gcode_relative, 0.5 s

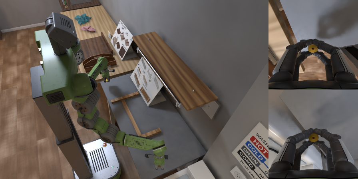R 417 -477 875, 10 -8 -99, 48 88 -2, 0, tips 19 -5 145, 18 9 145, -18 6 146, -18 -5 145. L 336 435 876, 9 8 -99, -28 -95 -11, 0, tips 19 5 144, 18 -7 144, -18 -8 145, -18 4 145. Base. Camera 67 -849 2144, 27 62 -74, 92 -39 0

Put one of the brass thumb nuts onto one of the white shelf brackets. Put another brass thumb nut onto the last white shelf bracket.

T1 G91 G1 X0.8 Y-0.3 Z15.9 A-2.2 B-2.3 C0.0 S0.0
T1 M100 (thumb) -0.1 1.9 -1.0
T1 M100 (index) 0.0 -2.1 -2.0
T1 M100 (middle) 0.0 -2.2 -2.1
T1 M100 (ring) 0.0 2.8 -2.0
T2 G91 G1 X0.3 Y-0.1 Z14.7 A2.1 B-2.4 C0.0 S0.0
